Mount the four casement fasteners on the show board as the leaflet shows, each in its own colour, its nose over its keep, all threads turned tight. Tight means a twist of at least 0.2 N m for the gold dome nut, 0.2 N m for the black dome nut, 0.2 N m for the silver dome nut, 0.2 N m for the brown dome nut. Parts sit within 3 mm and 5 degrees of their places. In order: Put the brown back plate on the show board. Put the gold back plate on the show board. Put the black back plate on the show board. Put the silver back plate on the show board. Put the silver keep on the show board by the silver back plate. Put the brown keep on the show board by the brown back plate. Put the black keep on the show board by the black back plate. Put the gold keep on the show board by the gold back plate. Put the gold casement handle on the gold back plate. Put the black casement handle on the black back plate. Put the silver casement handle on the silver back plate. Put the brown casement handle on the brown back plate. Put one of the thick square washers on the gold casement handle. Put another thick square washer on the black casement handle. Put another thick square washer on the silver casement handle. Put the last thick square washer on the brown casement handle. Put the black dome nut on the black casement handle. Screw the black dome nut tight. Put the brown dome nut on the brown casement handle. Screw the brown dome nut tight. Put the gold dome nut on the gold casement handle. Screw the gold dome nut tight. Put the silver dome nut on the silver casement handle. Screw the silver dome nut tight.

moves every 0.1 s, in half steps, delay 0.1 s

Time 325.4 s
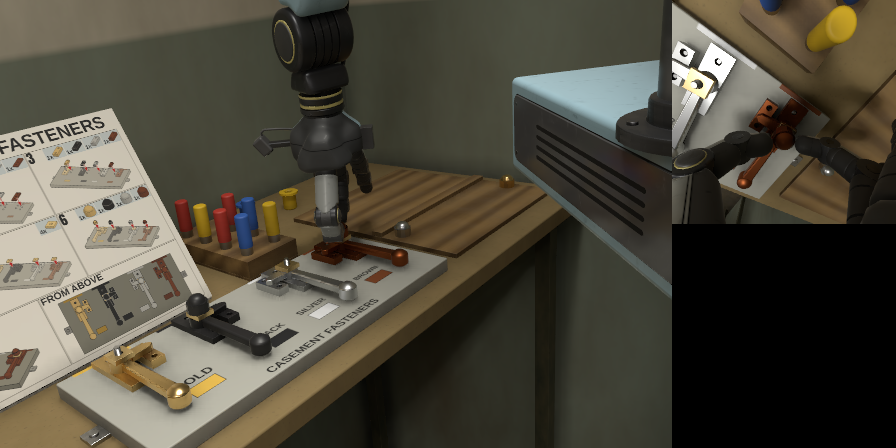C521 R497585470500600508495492600023t500476658i530624657m500522660r470624657e526414421

R502498500500468500500t500500499m500499500
R500500500500556500500t500501498i500499502m500496497r500499502
R498502498500608500500i500495504m500495497r500497503
R498502498500618500500t500503499i500494505m500494498r500494505
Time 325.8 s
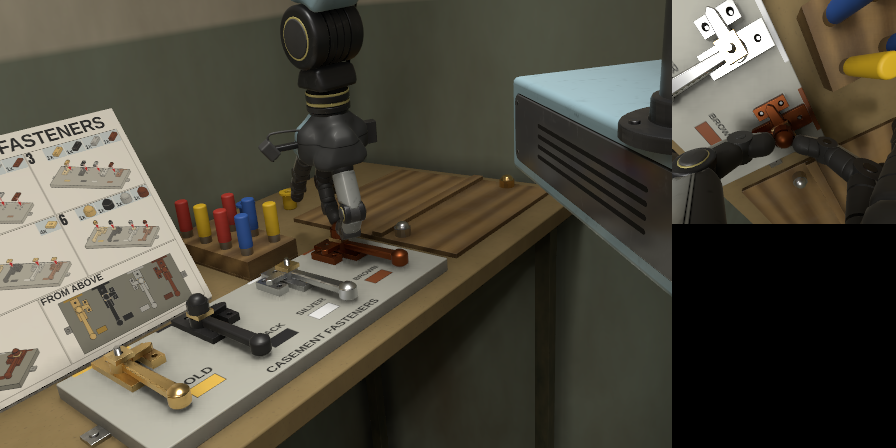C521 R497585471500600507490493599019t500477657i530624658m500520660r470624657e524414419

R502500500500618500500i500492506m500493498r500493506
R502502498500618500500t500504499i500493505m500493497r500492506
R500502500500616500500t500505498i500493505m500492496r500492506
R500502500500614500500t500506498i500494505m500491496r500492506
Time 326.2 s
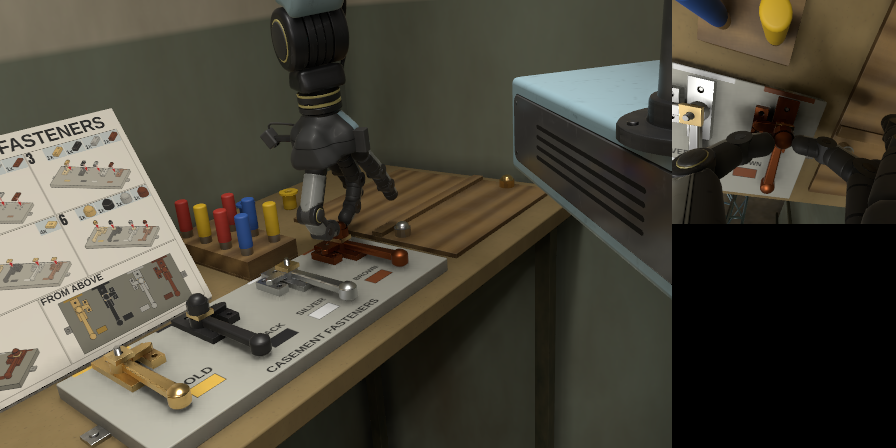C521 R497585471505600505567493574018t500477658i530615664m500519660r470615664e513418408

R500502500500612500500t500506497i500494504r500492505
R500502500500612498500t500507497i500492505m500490495r500492505
R500502500500610498500i500492505m500489495r500493504e451540457
R500502500502608498500t500508496i500492505m500488494r500493504
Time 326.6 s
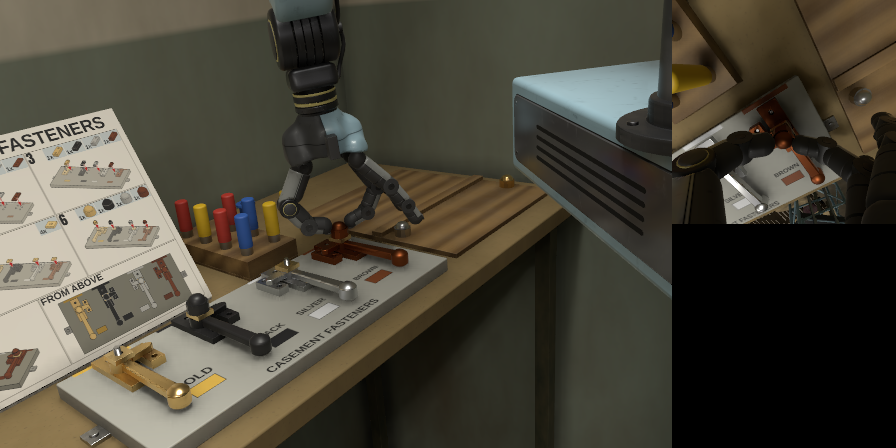C521 R497585470507600500600493503018t500478658i530606670m500519660r470606671e503425400

R500502500502606500500t500504498i500498501m500494497r500498501
R500502500500606500500t500499500i500504497m500499500r500504498
R502502500500574500500m500501500
R502502500500496500500t500499500
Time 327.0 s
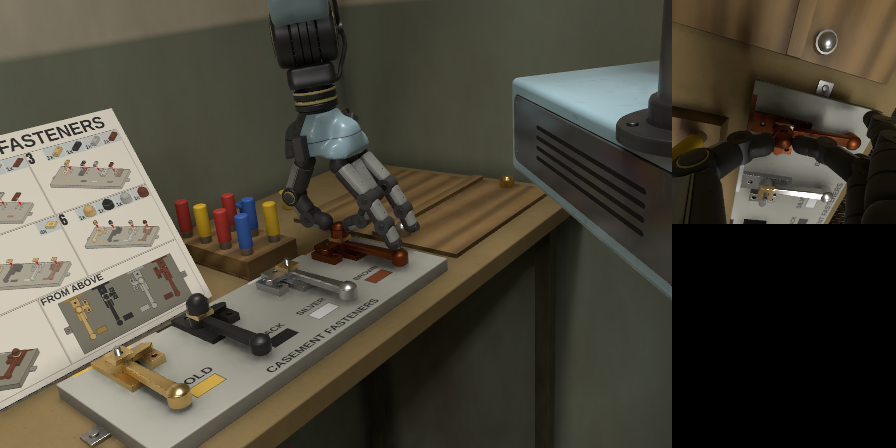C521 R497585470505600495575493435019t500477658i530604671m500519660r470605672e497431395

R502500500500428500500t500498500i500502499m500502500r500501499
R502500500500396500500t500498500m500502500e523476517
R500500498500392500500t500498500m500502500
R500500498500392500500i500504498r500504497
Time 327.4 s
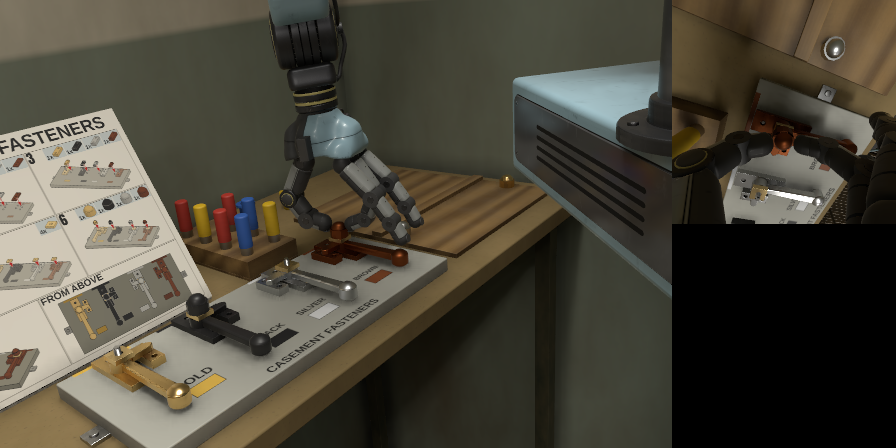C521 R497586470507600498597493477023t500475658i530608669m500522660r470606670e502427399

R502498502500390500500i500508495r500508495
R504498502500388500500t500500501i500511492r500512492
R500498500500388500500t500501500i500510492r500512491
R500500498500388500500t500501500i500508493r500509493
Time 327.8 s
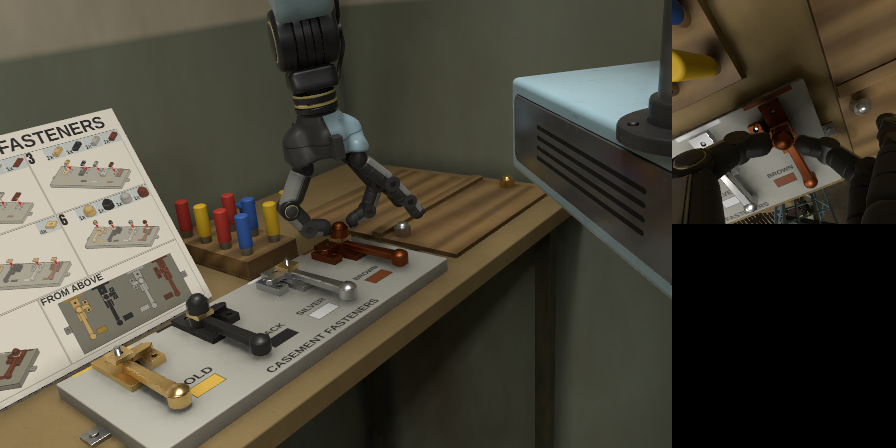C521 R497586471506600503585493552024t500475658i530617663m500522660r470616664e511420406

R502500500500386500500i500506496r500506495
R502500500500386500500
R502500500500384500500i500502498m500499500r500501499
R500498500500384502500t500504500m500495500
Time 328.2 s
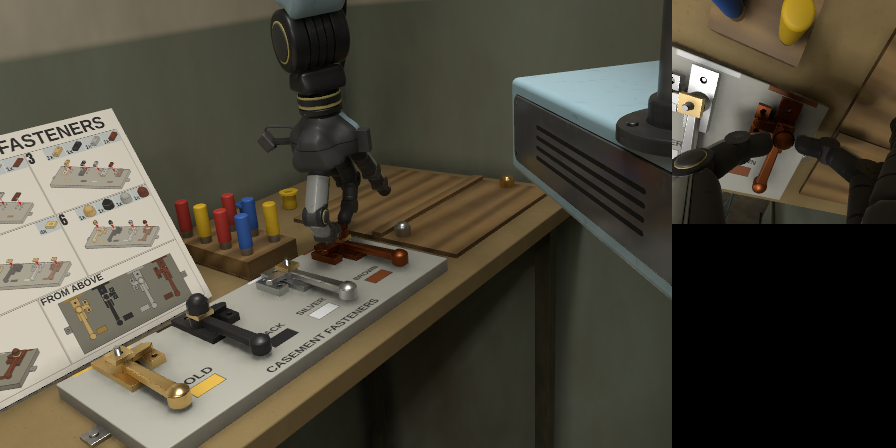C521 R497586471502600507520493598024t500475658i530624657m500522660r470623658e521415417

R502498500500388502500t500505500
R502498500498450500500m500499500
R500500500498538500500t500501499i500500501m500497498
R496502500500600500500t500501498i500498502m500495497r500499501
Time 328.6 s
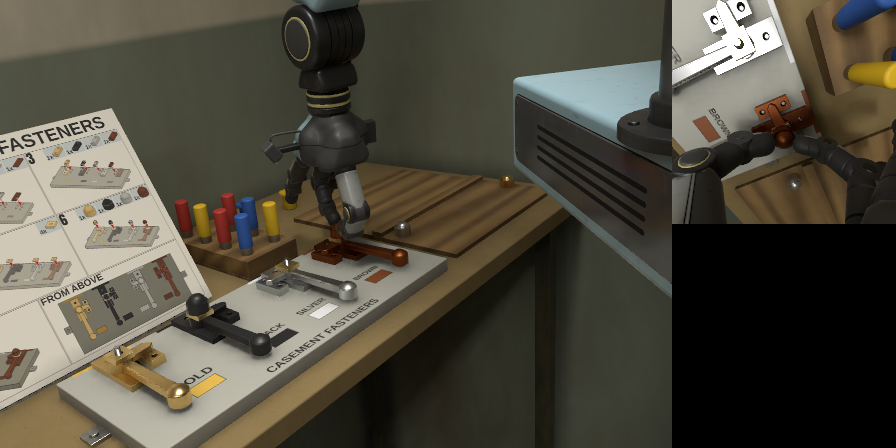C521 R498585471498600507468493594019t500478658i530624657m500520661r470623659e527413422

R498502500500620500500t500502498i500494505m500493497r500497503
R500502500500622500500t500504498i500493506m500493497r500495504
R502502498500620500500i500496503m500492497r500495504
R500502500502616500500t500505498i500499501r500495504
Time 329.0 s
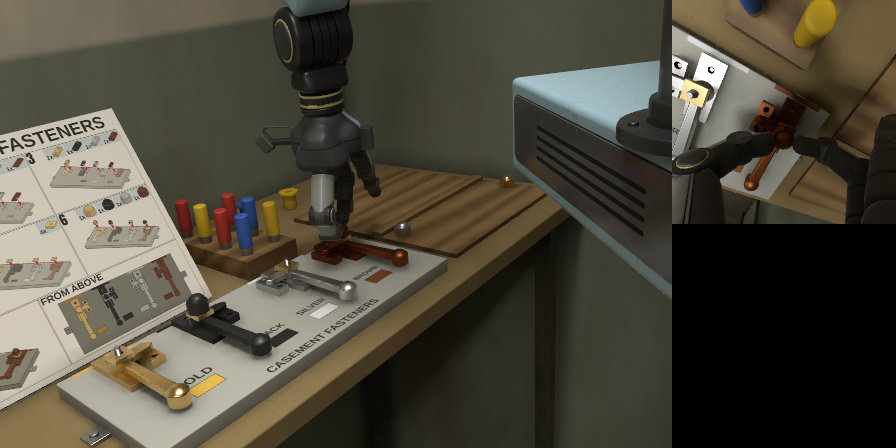C521 R497585471503600506547493588019t500477658i530615665m500520660r470619662e515417411

R500502500502614500500i500499501m500491496r500493505
R500502500500612500500t500506497m500490495r500493505
R500502500500612500500i500498501m500489495r500494504
R500502500500612498500t500507497i500497502m500488495r500494504
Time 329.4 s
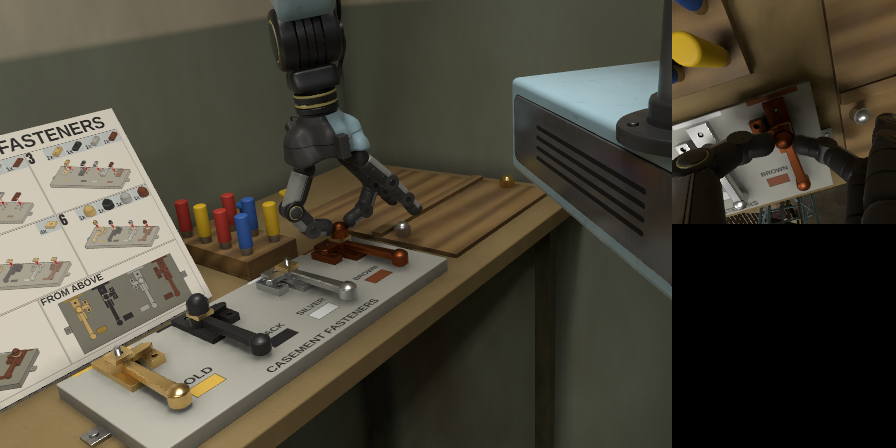C521 R497585470506600502596494527019t500477658i530613667m500520660r470611668e506423402

R500502500500610498500i500497502m500488494r500494504
R500502500500606500500t500505498i500499501m500492497r500497502e462538468
R500502500500606500500t500501499i500501499m500499499r500503498
R500502500500588500500t500499500m500501500
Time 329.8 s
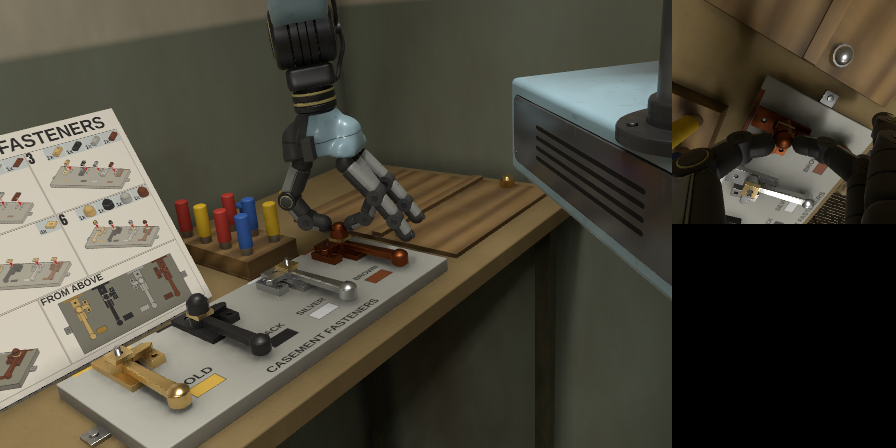C521 R497585470506600496588493453019t500477658i530611668m500520660r470606671e498431395

R502502500500514500500
R504500500500438500500t500498500i500504497m500502500
R502500500500400500500t500498500m500502500
R500500500500394500500t500498500
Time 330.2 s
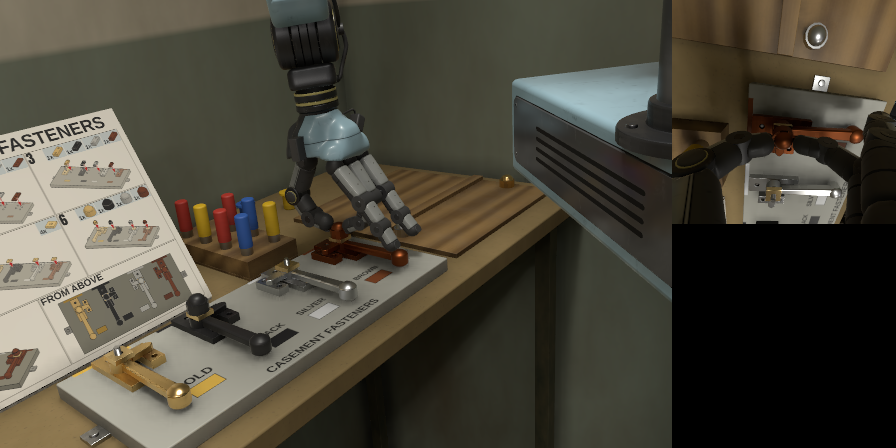C521 R497586470506600497589493455022t500476658i530607671m500521660r470610669e500429397

R500500498500392500500
R500498500500392500500i500505496m500501500r500507495e533468524
R502498500500392500500t500500501i500513490r500511492
R502500500500392500500i500511491r500511491
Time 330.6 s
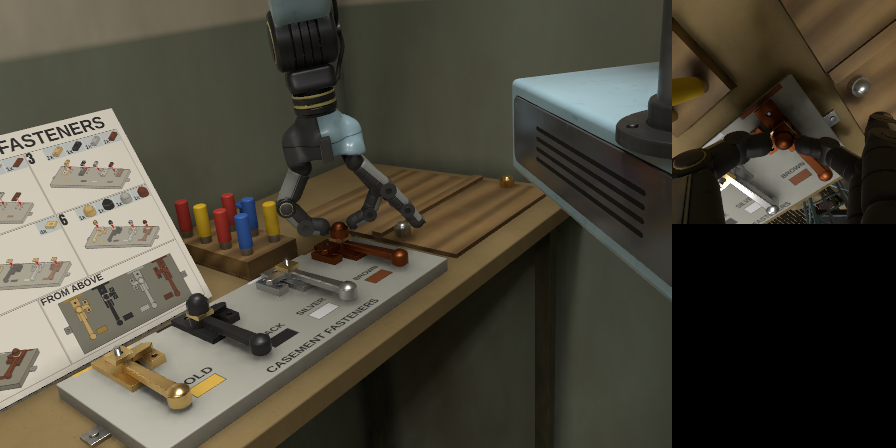C521 R497586471507600502595493529024t500475658i530608670m500522660r470613666e507422403

R502500500500390500500t500501500r500508493
R502498500500390500500i500506495r500505496
R500498498500388500500i500506495r500503497
R500500500500386500500r500505496
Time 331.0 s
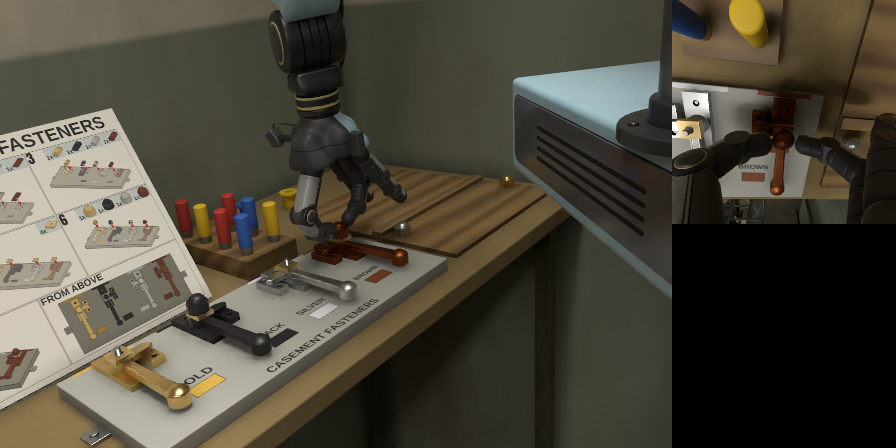C521 R497586470504600506547493588024t500475658i530614666m500523660r470622660e517416412

R502500502500386502500t500503500i500510491m500497500
R502498500500386502500t500505500m500495500
R502498500498402500500m500495500
R500498500498444500500t500500499m500499499
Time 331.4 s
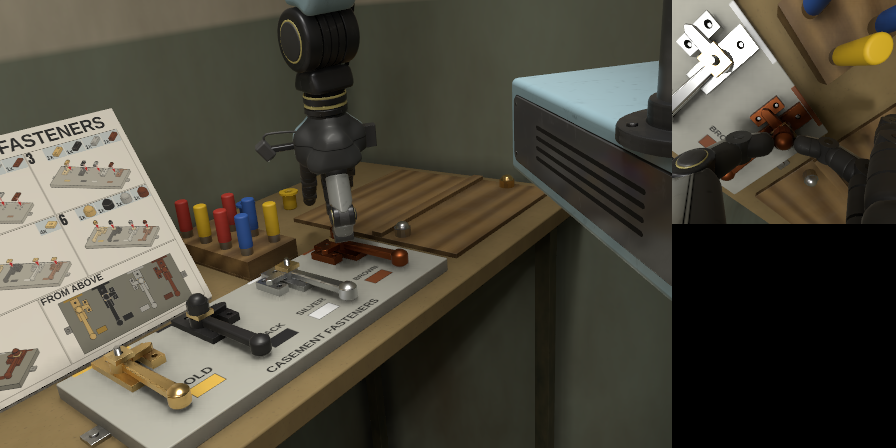C521 R497586471498600507468492594019t500478658i530618662m500520661r470625657e529413424

R500502500500482500500t500501498i500504496m500495497r500497503
Rt500502498i500501499r500494505
Rt500504498i500499501m500493497r500493506
Rm500492497r500495504
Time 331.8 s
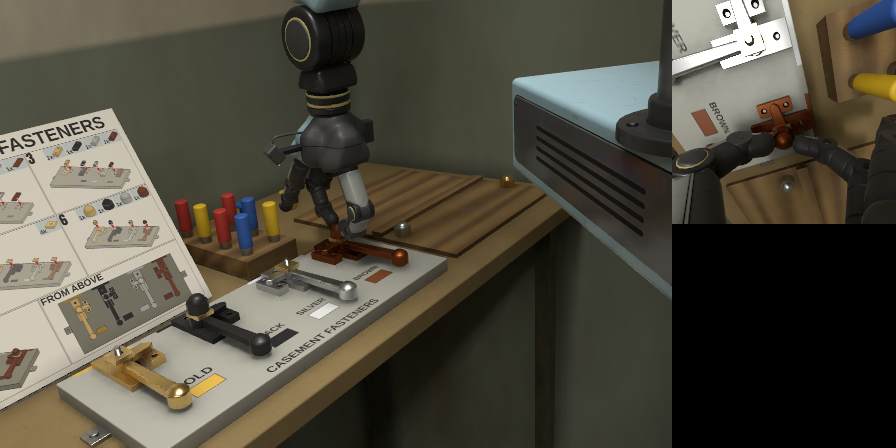C521 R497586471497600507453492588019t500477657i530617664m500520660r470620661e531413425

Rt500505498r500495503
Rm500491496r500497502
Rt500506498m500490496r500496503
R500500500500504500500m500489495
R500500500500516500500
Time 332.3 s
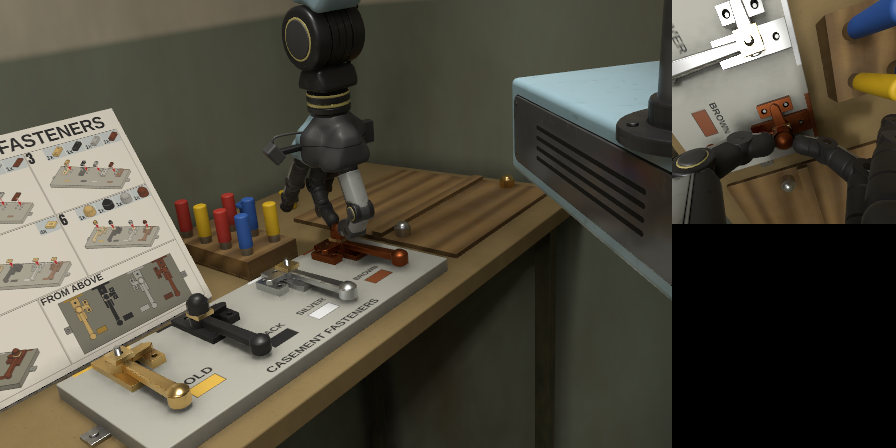C521 R497585471497600507454493588019t500478658i530617663m500520660r470614665e530413425

R500502500500528500500t500507497m500487494r500498501
R502502500500534500500
R502502500500536500500t500508496i500499501m500486493r500498501
R500502500500536500500
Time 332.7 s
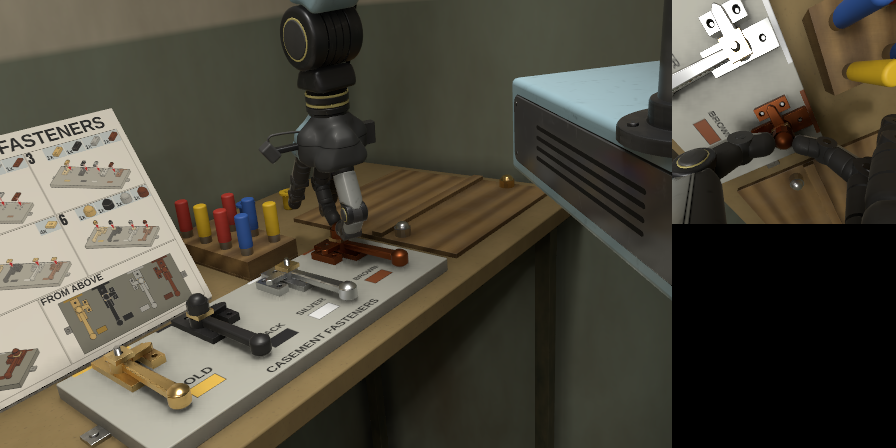C521 R497585471498600507471493596018t500478658i530617663m500520660r470611667e527413422

R500500500500534500500t500509496m500484492r500498501
R500500500500534500500
R500502500500534500500t500510495i500498501m500483491r500498502
R500502500500536500500
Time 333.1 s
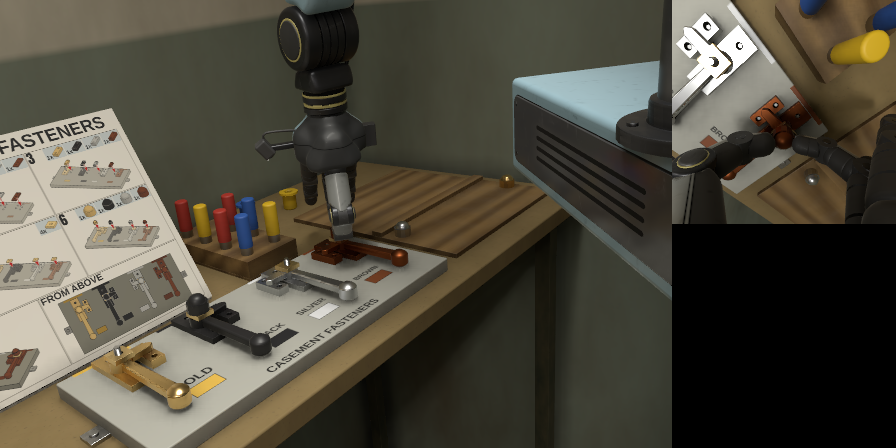C521 R497585471500600507496493600018t500478658i530616664m500519660r470609668e524414418

R500502500500536500500t500511494i500498501m500482490r500498502
R500502500500534500500i500495503m500481489r500498501
R500502500500534500500t500512494i500493504m500480489r500499500
R502502500500534500500i500493504
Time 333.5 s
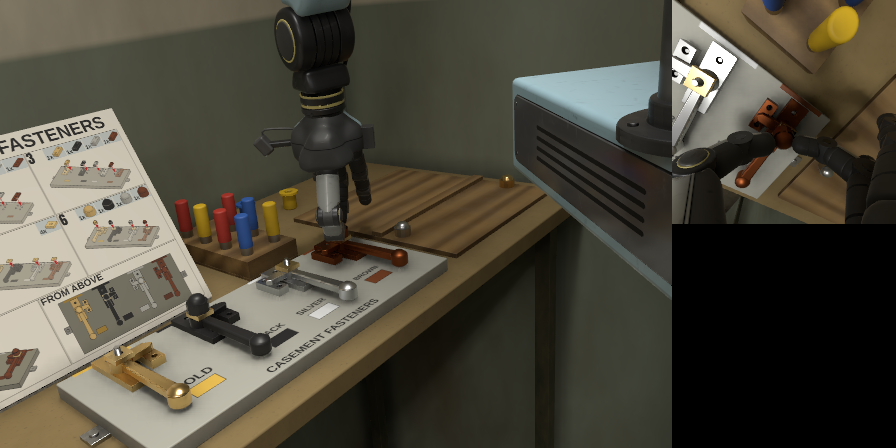C521 R497585471501600507519493598018t500478658i530612667m500519660r470607670e520415415

R500502500500532500500t500513493i500494504m500479488r500497501
R500502500502524500500
R500502500502516500500t500514493i500497502m500477487r500497502
R500502500500514500500
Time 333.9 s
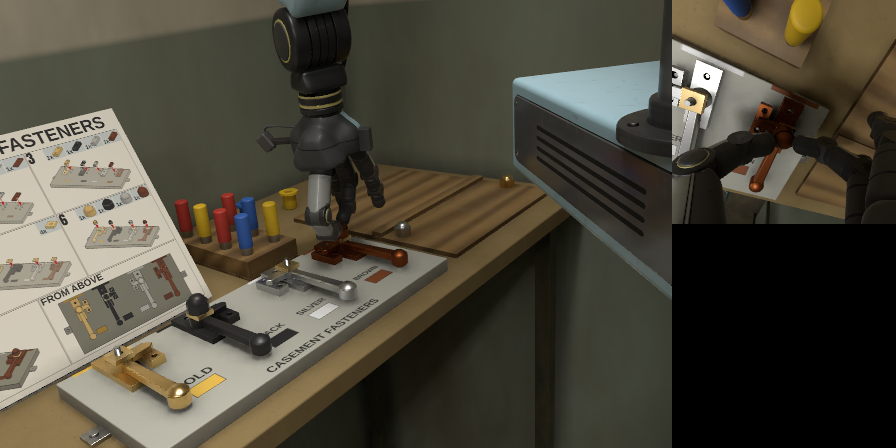C521 R497585471503600507538493592018t500478658i530605671m500520660r470604671e518416413

R500502500500514500500t500515492i500497501m500476486r500498501
R500500500500496500500
Rt500515491i500498501m500475484r500497501
hold
